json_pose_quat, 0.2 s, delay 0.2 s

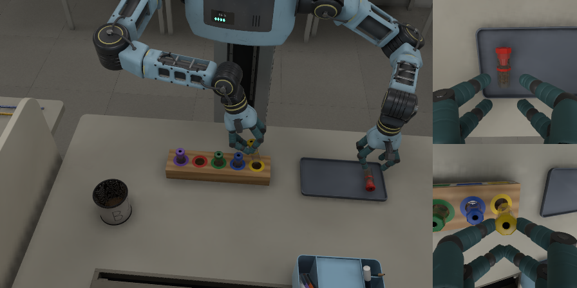R 405 93 133, 10 33 -94, -12 94 32, 18, tips 18 -16 131, 19 19 131, -19 4 127, -19 -6 127. L 347 436 83, 0 0 -100, 9 -100 0, 33, tips 18 25 131, 19 -24 131, -19 -24 131, -19 24 131. Base. Camera 1200 158 1052, -64 -13 -75, -20 98 0
{"right": {"position": [0.405, 0.093, 0.133], "rotation": [0.057, -0.053, 0.983, 0.164], "gripper": 0.018, "thumb": [0.018, -0.016, 0.131], "index": [0.019, 0.019, 0.131], "middle": [-0.019, 0.004, 0.127], "ring": [-0.019, -0.006, 0.127]}, "left": {"position": [0.347, 0.436, 0.083], "rotation": [0.001, 0.999, 0.043, -0.001], "gripper": 0.033, "thumb": [0.018, 0.025, 0.131], "index": [0.019, -0.024, 0.131], "middle": [-0.019, -0.024, 0.131], "ring": [-0.019, 0.024, 0.131]}, "base": [0.000, 0.000, 0.000]}

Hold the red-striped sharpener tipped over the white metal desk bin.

{"right": {"position": [0.406, 0.091, 0.132], "gripper": 0.004, "thumb": [0.018, 0.010, 0.118], "index": [0.020, -0.022, 0.104], "middle": [-0.019, -0.021, 0.109], "ring": [-0.019, 0.020, 0.109]}, "left": {"position": [0.349, 0.434, 0.082], "thumb": [0.018, 0.024, 0.131], "index": [0.019, -0.025, 0.131]}}
